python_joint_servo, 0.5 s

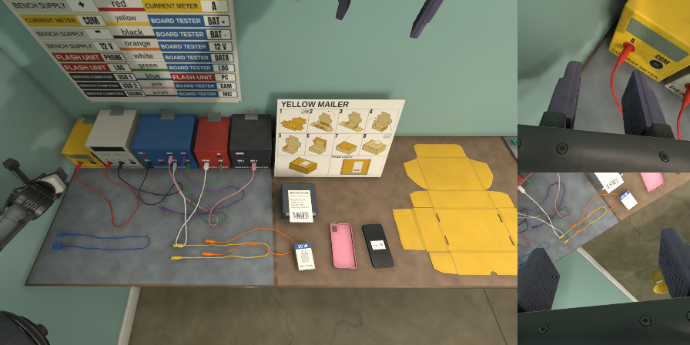R joints 126 -8 -125 38 -39 97 -142, 613 25 643, 0 0 -100, 0 -100 0, 94. L joints -40 51 27 79 2 -23 -109, 255 810 126, 53 66 -53, 78 -63 -1, 40. Torso joints 492. Base. Camera 219 28 823, 43 21 -88, 43 -90 0
right.servo_j([2.191, -0.141, -2.177, 0.658, -0.677, 1.701, -2.480])
right.gripper.move(0.094)
left.servo_j([-0.697, 0.886, 0.470, 1.377, 0.041, -0.395, -1.896])
left.gripper.move(0.040)
torso.move(0.492)
base.move(0.000, 0.000, 0.000)

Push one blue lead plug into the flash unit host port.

right.servo_j([2.191, -0.142, -2.177, 0.657, -0.678, 1.702, -2.480])
left.servo_j([-0.636, 0.681, 0.581, 1.560, -0.131, -0.816, -1.802])
